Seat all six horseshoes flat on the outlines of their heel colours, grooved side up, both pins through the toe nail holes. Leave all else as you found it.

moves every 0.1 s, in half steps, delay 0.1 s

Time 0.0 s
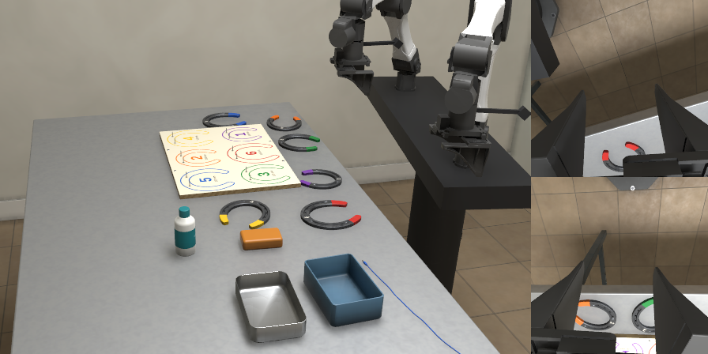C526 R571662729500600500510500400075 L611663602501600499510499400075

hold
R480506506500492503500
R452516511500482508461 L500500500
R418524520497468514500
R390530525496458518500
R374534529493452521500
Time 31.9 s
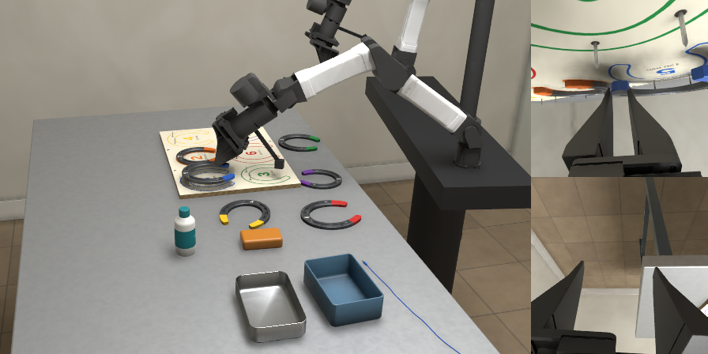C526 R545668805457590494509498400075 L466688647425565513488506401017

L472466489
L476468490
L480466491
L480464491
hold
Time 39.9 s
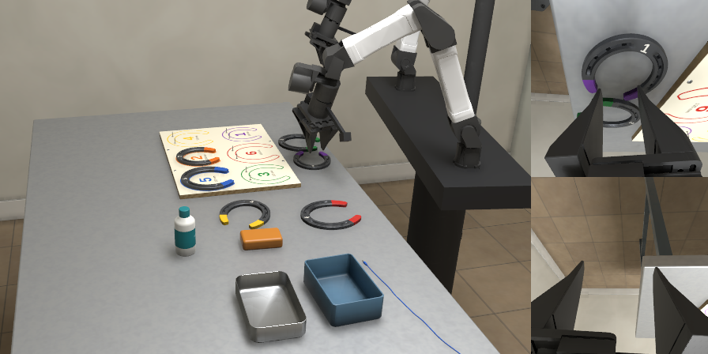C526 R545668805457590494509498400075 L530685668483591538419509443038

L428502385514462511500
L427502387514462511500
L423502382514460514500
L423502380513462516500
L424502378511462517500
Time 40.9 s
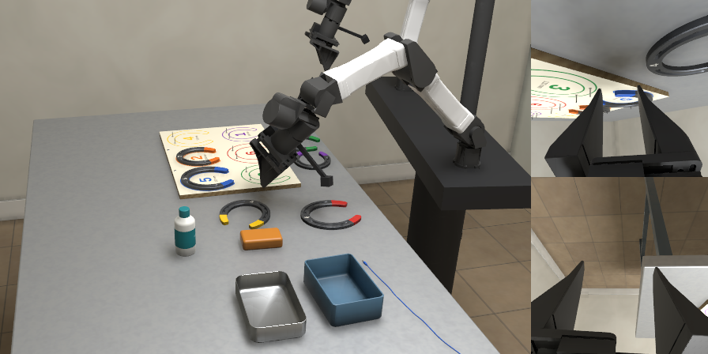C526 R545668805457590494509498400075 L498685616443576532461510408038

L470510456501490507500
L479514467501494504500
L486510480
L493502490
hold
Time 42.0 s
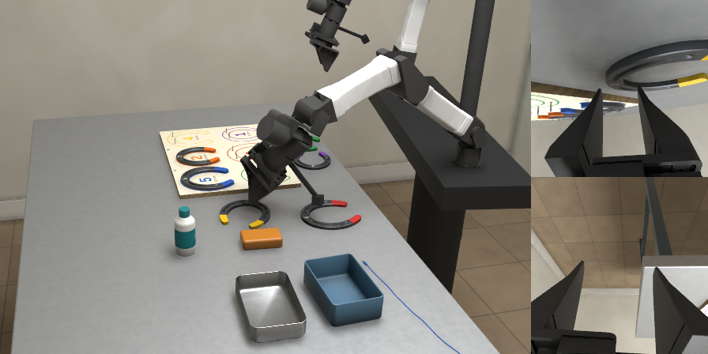C526 R545668805457590494509498400075 L491691609437572528468508406038

L496524507
hold
hold
hold
L501516504503500497462
hold
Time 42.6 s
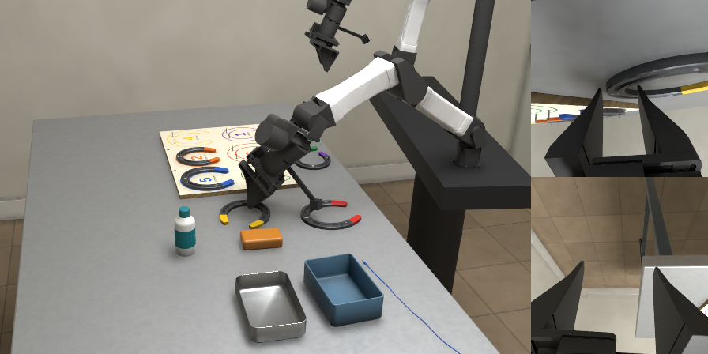C526 R545668805457590494509498400075 L490693609437572528468508406038

hold
hold
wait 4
L501480501497500503500
L501448504497500506500
L503424506496498507500
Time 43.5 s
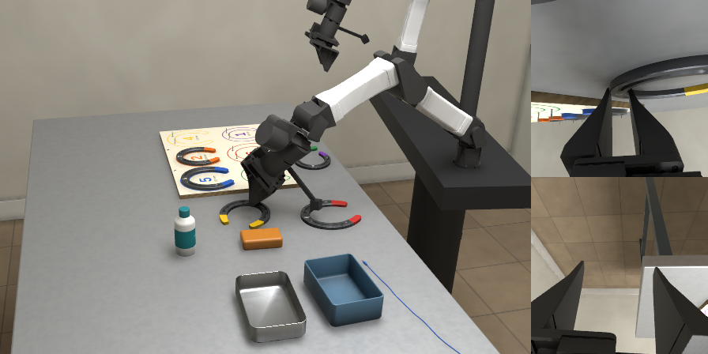C526 R545668805457590494509498400075 L490693610437572529467509406019

L496404504493494513500
L487402501490490518500
L480410503489484520500
L477426508489476520500
L480438517489466517500
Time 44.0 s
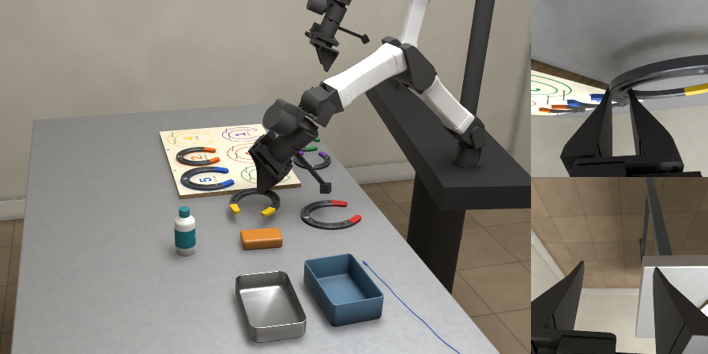C526 R545668805457590494509498400075 L494685613436573523477510403019

L489452531489448514500
L491456542487428513500
L494458554489416511500
L491454557487410513500
L493450555486406514500
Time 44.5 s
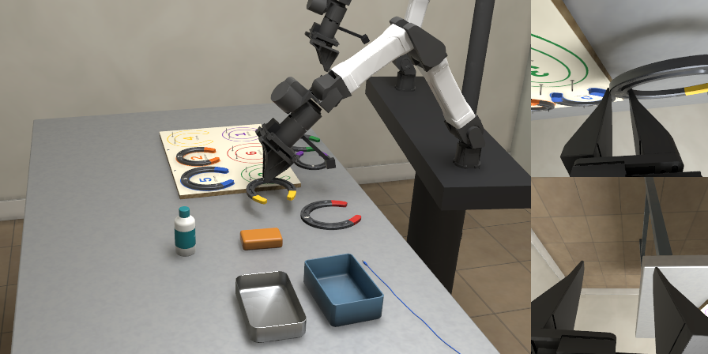C526 R545668805457590494509498400075 L497685624436576484528504404019

L497452557487406513500
L500456557489406511500
L498458555489410511500
L494464548489422511500
L494476540491438508500
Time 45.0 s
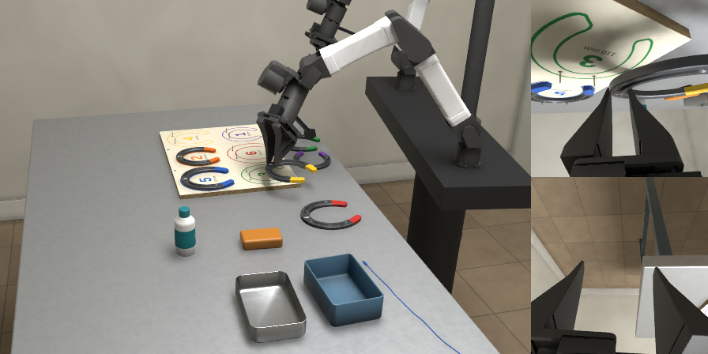C526 R545668805457590494509498400075 L501683639467574441586498449019

L494486531491456506500
L493496521493470504500
L487504513491482506500
L484512507
L486512500493496504500
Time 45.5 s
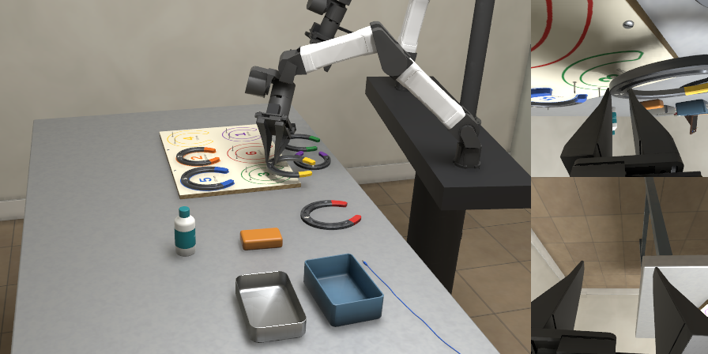C526 R545668805457590494509498400075 L501687647485573433597497475019

L490508496
L492502494496500504500
L493502496497500503519
L497504500
hold
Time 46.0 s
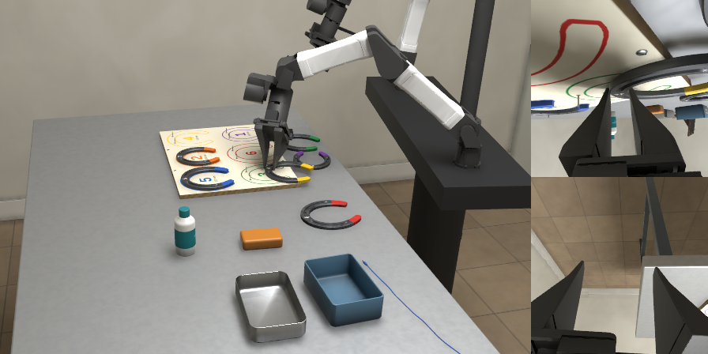C526 R545668805457590494509498400075 L500690647486573433597497477032

hold
hold
hold
L506478500499500501500
L517454503501502501494
L521448501506504503500
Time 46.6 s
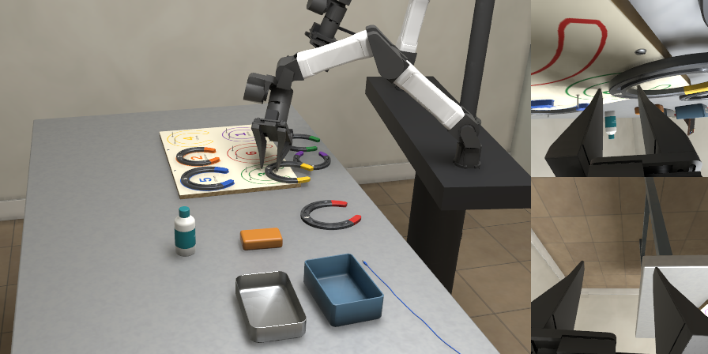C526 R545668805457590494509498400075 L500689648486573433597497476038

L520458500513508507500
L520474497521514513500
L528484489531520517500
L537490480544526527500
L544494476556530534500
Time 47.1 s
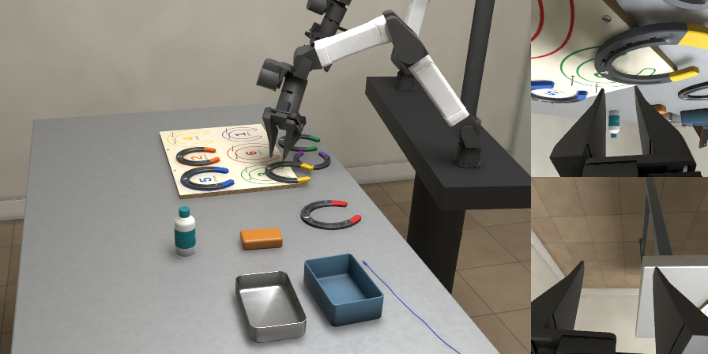C526 R545668805457590494509498400075 L505682647475579444595508469032

L550494476565530543500
L550494479568528548500
L551490480569522553500
L554490480568518551500
L551490480563510547500
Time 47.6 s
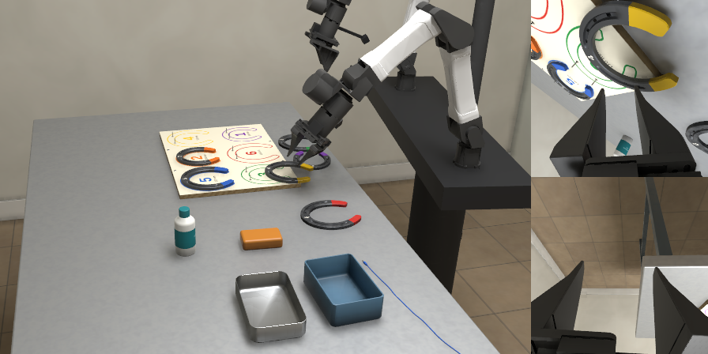C526 R545668805457590494509498400075 L515682641439579495576557467032

L545494480556506543500
L541500482544502533500
L534512483528500520500
L524512490516500510500
hold
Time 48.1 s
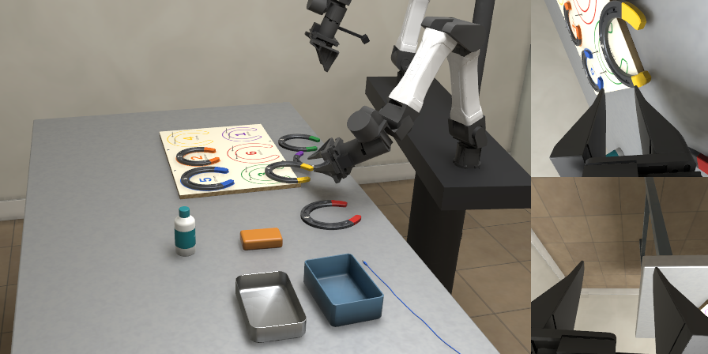C526 R545668805457590494509498400075 L525681636418552525552585493032

hold
hold
L496522504
L491538506
L493544504503498497500
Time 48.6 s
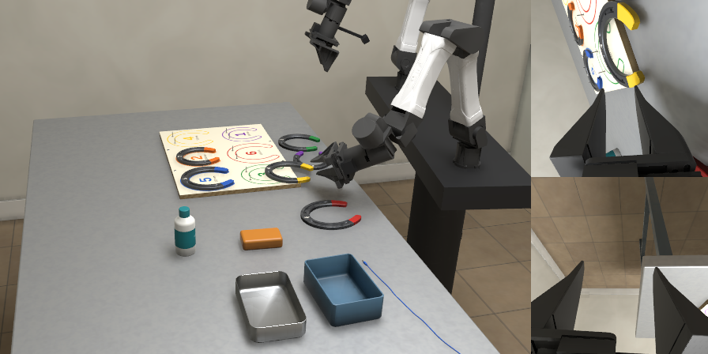C526 R545668805457590494509498400075 L526683636417550526550586495032

L493538504
L483524506
L476518507
L470510507
L469506506
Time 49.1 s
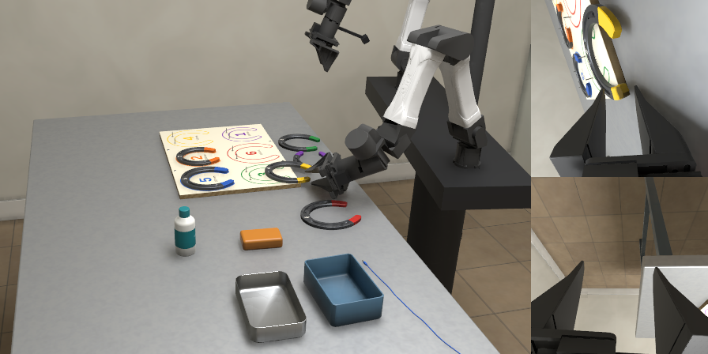C526 R545668805457590494509498400075 L522690637418551526551586496032

hold
hold
L496500499
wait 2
L493502499
L490500499500500500468
L490500499
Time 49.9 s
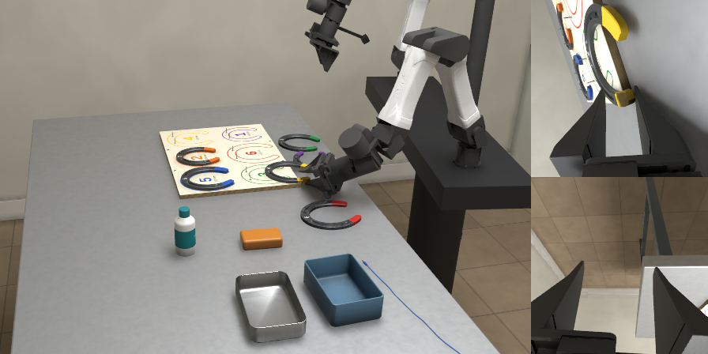C526 R545668805457590494509498400075 L519690638418550526551586496032

hold
hold
hold
hold
hold
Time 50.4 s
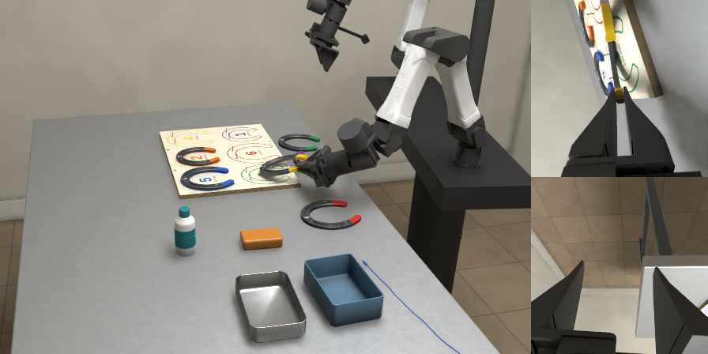C526 R545668805457590494509498400075 L515684637414542528542590494009

R477502477500490503500 L514516503501496484500
R452506452500480503500 L504478504500498494500
R424508426500470506500 L486448514499498501500
R408508411500464508500 L459420527500496511500
R400506402499460510500 L423412553500488520500
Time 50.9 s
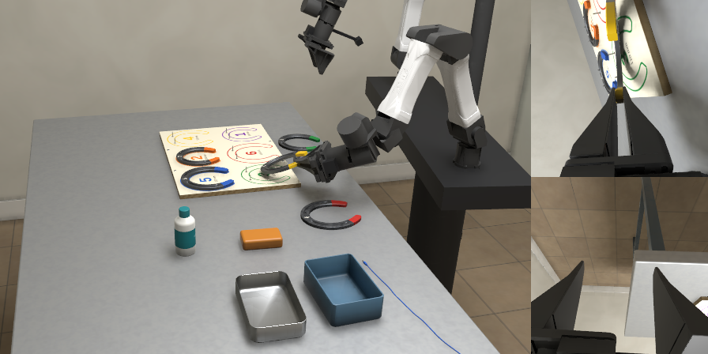C526 R538669798457590490519498402075 L515680638414543528543590495008

R400506399500458508500 L394416577501482524500
R400508399499458507500 L378424590501476530500
R403512399497458506500 L375426593503476531500
R407514401497458506500 L377434594504474530500
R410512401497458506500 L378436596504474530500
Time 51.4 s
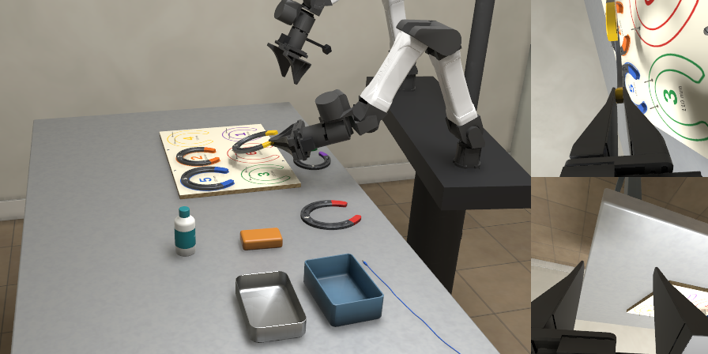C526 R514671775456586474549499413075 L496674654409538514539592502008

R421514409499462504500 L377434597503474531500
R432514423497468503500 L375428596503474534500
R451514442499474501500 L372418599506472537500
R463512457500480500500 L374412600507472538500
R482510476 L382414594507476538500
